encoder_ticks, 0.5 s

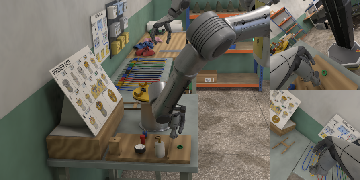R joints 70 95 -71 114 -105 52 -136, 562 -370 303, 1 0 -100, 100 1 1, 44, tips 14 20 134, 26 81 135, 7 81 136, -11 44 71. L joints 75 70 -122 101 -31 36 63, 445 263 66, -1 -1 -100, 34 94 -1, 12, tips 16 -31 122, 18 -71 124, 7 -47 80, -11 -43 71. Torso joints 811. Base. Camera 365 1463 687, 18 -92 -34, -98 -17 -6
2850,3129,1243,3342,856,2641,500,44,14,20,134,26,81,135,7,81,136,-11,44,71,2904,2849,660,3202,1696,2457,2763,12,16,-31,122,18,-71,124,7,-47,80,-11,-43,71,811,0,0,2048

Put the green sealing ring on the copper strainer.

2850,3129,1243,3343,856,2641,500,45,14,21,134,26,81,135,7,81,136,-11,44,71,2869,2842,666,3182,1698,2443,2738,13,16,-31,122,18,-71,124,6,-47,80,-11,-44,71,811,0,0,2048
